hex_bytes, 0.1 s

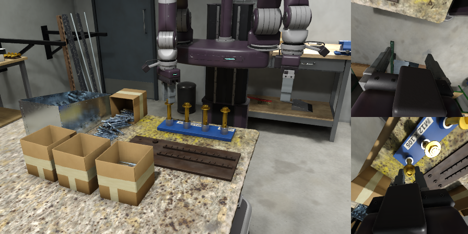R -32 380 1072, 0 100 -1, 54 -1 -84, 29. L 346 294 873, 0 100 0, 37 0 93, 94. Base. Camera 509, -1 39 92, 100 2 0

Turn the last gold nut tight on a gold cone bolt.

800800800800800800AFC80080080080080080000A800800800
